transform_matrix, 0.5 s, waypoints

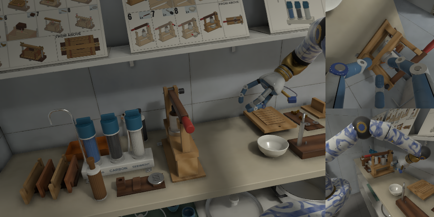R 581 -69 196, 0 81 -59, -12 59 80, 34, tips 0 -25 147, 22 13 147, -22 12 147. Camera -132 354 585, 89 -14 -43, -20 -97 -11
matrix: -0.992 -0.123 0.000 0.581 -0.073 0.585 0.807 -0.069 -0.099 0.801 -0.590 0.196; gripper: 0.034; thumb: 0.000 -0.025 0.147; index: 0.022 0.013 0.147; middle: -0.022 0.012 0.147

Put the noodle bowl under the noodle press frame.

matrix: -0.947 -0.308 -0.096 0.536 -0.306 0.763 0.570 -0.146 -0.102 0.568 -0.816 0.164
